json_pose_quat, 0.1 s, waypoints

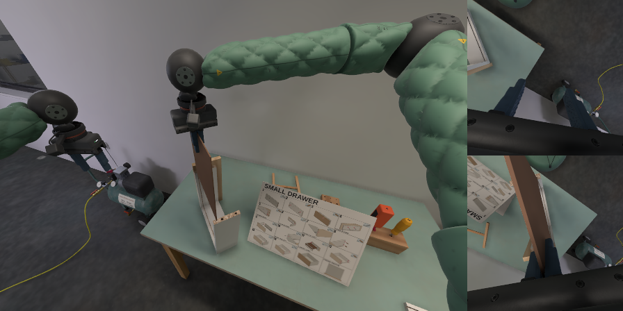R 551 107 511, 2 1 -100, -42 91 0, 3. L 560 467 423, 0 0 -100, 0 100 0, 62. Base. Camera 148 6 801, 78 -1 -62, 0 -100 0
{"right": {"position": [0.551, 0.107, 0.511], "rotation": [0.009, -0.216, 0.976, 0.004], "gripper": 0.003}, "left": {"position": [0.560, 0.467, 0.423], "rotation": [0.000, -0.002, -1.000, 0.000], "gripper": 0.062}, "base": [0.000, 0.000, 0.000]}

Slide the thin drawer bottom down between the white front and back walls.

{"right": {"position": [0.551, 0.107, 0.510], "rotation": [0.014, -0.219, 0.976, 0.002], "gripper": 0.000}, "left": {"position": [0.561, 0.467, 0.423]}}
